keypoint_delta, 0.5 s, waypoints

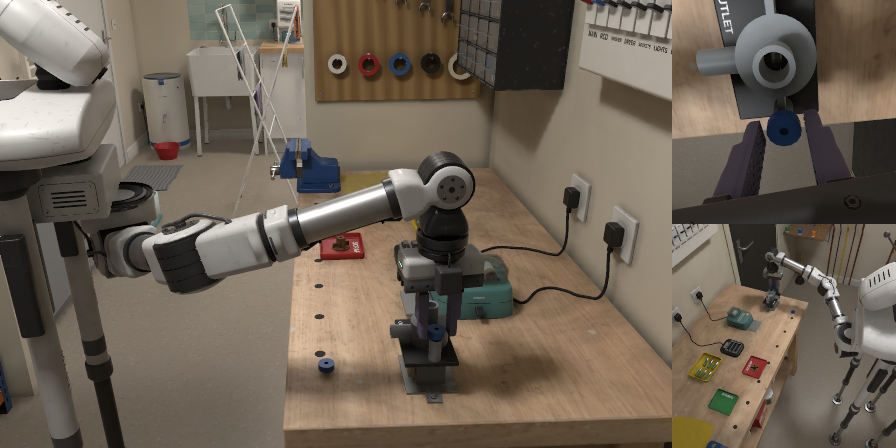R 141 478 758, 0 100 0, 99 0 16, 32. Base. Camera 597, 0 38 92, 100 1 0

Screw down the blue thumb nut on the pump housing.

R500501500536500473464500527 B500500500
